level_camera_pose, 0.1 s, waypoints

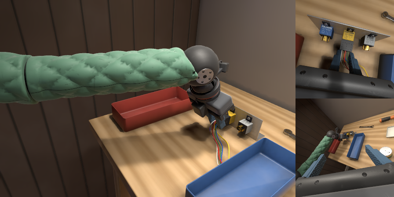R 150 49 16, 17 39 91, 83 44 -34, 110. L 195 338 488, 41 88 25, 52 0 -85, 21. Camera 373, 0 48 88, 100 0 0
R537512254517539591583544466110 L549584372541588525552500415021

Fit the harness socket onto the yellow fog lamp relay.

R537512254517539591583543466110 L548584372543586526552500415038
